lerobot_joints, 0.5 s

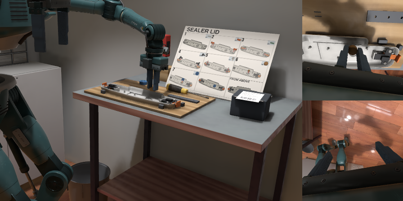R joints -11 119 21 121 -61 83 -143, 347 -332 288, 0 0 -100, 0 -100 0, 110. L joints 83 40 -98 86 -95 77 -82, 512 212 62, 0 0 -100, 77 -64 0, 22. Torso joints 400. Base. Camera 637 -1003 384, -10 95 -30, 99 12 4
{"right_j1.pos": -10.9, "right_j2.pos": 118.6, "right_j3.pos": 21.4, "right_j4.pos": 120.6, "right_j5.pos": -61.4, "right_j6.pos": 83.1, "right_j7.pos": -143.0, "right_grip.pos": 100, "left_j1.pos": 82.6, "left_j2.pos": 39.8, "left_j3.pos": -98.0, "left_j4.pos": 85.8, "left_j5.pos": -94.9, "left_j6.pos": 77.1, "left_j7.pos": -82.4, "left_grip.pos": 20, "t1.pos": 399.6, "forward.pos": 0.0, "left.pos": 0.0, "turn_left.pos": 0.0}

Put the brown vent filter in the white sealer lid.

{"right_j1.pos": -10.9, "right_j2.pos": 118.6, "right_j3.pos": 21.4, "right_j4.pos": 120.6, "right_j5.pos": -61.4, "right_j6.pos": 83.1, "right_j7.pos": -143.1, "right_grip.pos": 100, "left_j1.pos": 82.0, "left_j2.pos": 38.3, "left_j3.pos": -98.0, "left_j4.pos": 84.5, "left_j5.pos": -95.3, "left_j6.pos": 76.5, "left_j7.pos": -82.2, "left_grip.pos": 19, "t1.pos": 399.5, "forward.pos": 0.0, "left.pos": 0.0, "turn_left.pos": 0.0}
